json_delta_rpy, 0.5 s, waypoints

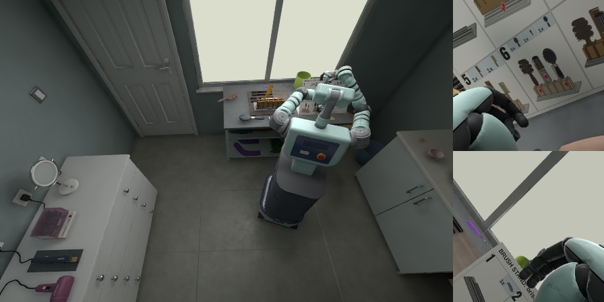R 587 -10 1105, 20 13 -97, 81 54 24, 30, tips 13 18 104, 18 61 105, 4 61 106. L 542 -86 840, -1 -10 -100, -70 -71 8, 18, tips 14 -18 91, 14 -61 92, 5 -37 62. Base. Camera -789 248 1996, 53 21 -82, 32 -95 -4

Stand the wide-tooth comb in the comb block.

{"right": {"position": {"x": 0.0, "y": -0.3, "z": 0.0}, "rotation": {"roll": -0.1, "pitch": 0.0, "yaw": 0.0}, "thumb": {"thumb_x": 0.1, "thumb_y": -0.1, "thumb_z": 0.0}, "index": {"index_x": 0.0, "index_y": 0.1, "index_z": 0.3}, "middle": {"middle_x": 0.0, "middle_y": -0.8, "middle_z": 0.0}}, "left": {"position": {"x": 20.8, "y": -39.8, "z": -18.0}, "rotation": {"roll": 4.1, "pitch": -0.7, "yaw": -22.3}, "thumb": {"thumb_x": -0.1, "thumb_y": 0.2, "thumb_z": 0.0}, "index": {"index_x": -0.7, "index_y": 0.6, "index_z": -0.1}, "middle": {"middle_x": 0.3, "middle_y": 0.2, "middle_z": -0.8}}, "base": {"forward": -0.1, "left": 0.0, "turn_left": 0.0}}
